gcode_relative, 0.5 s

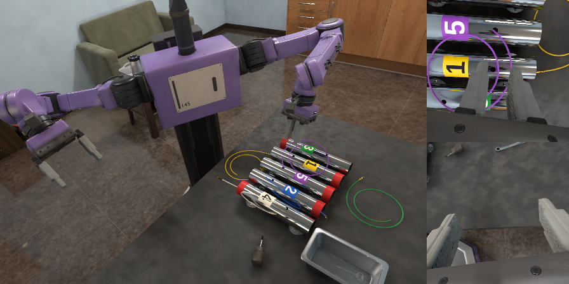R 410 -393 308, 58 40 -71, 57 -82 0, 94. L 403 224 159, 10 -24 -97, -93 -38 0, 26. Base. Camera 959 -167 737, -74 17 -65, 33 94 -13

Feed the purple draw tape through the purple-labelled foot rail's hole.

T2 G91 G1 X-24.0 Y34.3 Z-25.6 A-0.8 B0.0 C-26.0 S25.6
